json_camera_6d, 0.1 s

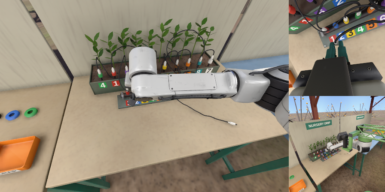R -37 -29 547, -15 26 95, 99 11 12, 11. Base. Head -12 50. Camera 536, 0 -64 -77
{"arm": {"position": [-0.037, -0.029, 0.547], "rotation": [0.072, -0.960, 0.272, 0.987, 0.108, 0.122], "gripper": 0.011}, "base": [0.000, 0.000, 0.000], "head": [-0.209, 0.872]}

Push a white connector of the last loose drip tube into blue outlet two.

{"arm": {"position": [-0.041, -0.029, 0.581], "rotation": [-0.048, -0.984, 0.170, 0.991, -0.026, 0.131], "gripper": 0.000}, "base": [0.000, 0.000, 0.000], "head": [-0.208, 0.872]}
